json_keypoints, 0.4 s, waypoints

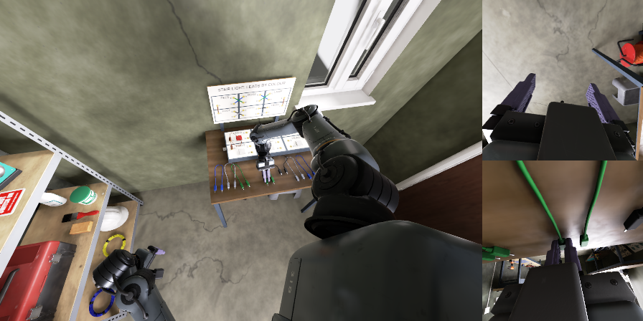R 199 -508 819, -34 48 -81, -82 -57 0, 12. L 492 63 951, 0 0 -100, 0 -100 0, 94. Base. Head -69 57. Camera 185 -65 1669, 20 -50 -84, -93 -36 0
{"right": {"points": [238.9, -565.8, 915.6, 211.6, -498.8, 818.6, 185.5, -516.9, 818.7]}, "left": {"points": [491.8, 63.1, 1070.5, 491.8, 6.1, 950.5, 491.8, 120.1, 950.5]}, "base": [0.0, 0.0, 0.000], "head": [-1.200, 0.998]}

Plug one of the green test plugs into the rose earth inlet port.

{"right": {"points": [197.2, -574.2, 1030.7, 204.8, -521.3, 922.8, 191.0, -534.6, 917.1]}, "head": [-1.199, 0.999]}
